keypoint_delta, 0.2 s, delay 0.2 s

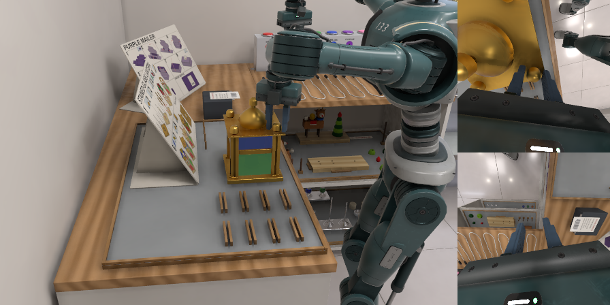R 222 380 1533, 0 100 0, -94 0 -34, 34. L 128 486 1089, 0 100 0, 92 0 -40, 32. Base. Camera 665, 0 46 89, 100 1 0

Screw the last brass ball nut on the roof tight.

R500500500 L499500499467500485534500516 B500500500
